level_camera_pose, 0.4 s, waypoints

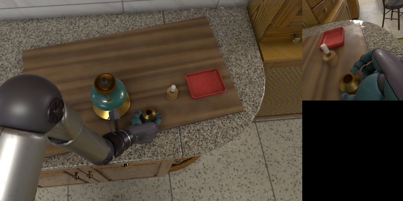R 6 846 304, 10 63 77, 99 0 -13, 29, tips 15 16 124, 15 76 126, 7 45 62, -10 42 56, -22 41 51. Camera 893, 2 92 39, 100 -2 0
R502712326510563577599500487029t500500500i500500500m500500500r500500500l500500500

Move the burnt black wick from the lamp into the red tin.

R495677327506562578600500492039t500493500i500509500m499499511r500498509l500498506
